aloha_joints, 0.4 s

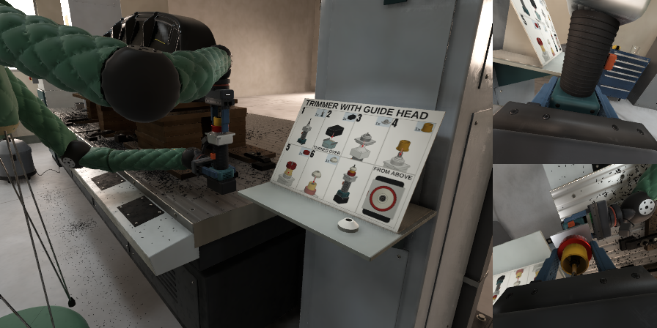R joints 49 69 -50 116 -103 97 -128, 657 -440 276, -1 -1 -100, 17 98 -1, 57. L joints 30 -6 -54 73 -75 40 -83, 656 -453 124, -7 -100 0, -100 7 0, 64. Torso joints 772. Base. Camera 43 -1217 461, 65 69 -30, 73 -69 0
[0.525, -0.106, -0.950, 1.268, -1.304, 0.706, -1.447, 0.58, 0.852, 1.199, -0.874, 2.032, -1.796, 1.695, -2.235, 0.52, 0.772, 0.000, 0.000, 0.000]

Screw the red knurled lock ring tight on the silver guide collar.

[0.527, -0.104, -0.953, 1.272, -1.308, 0.703, -1.441, 0.49, 0.812, 1.188, -0.826, 2.033, -1.805, 1.712, -1.340, 0.43, 0.772, 0.000, 0.000, 0.000]
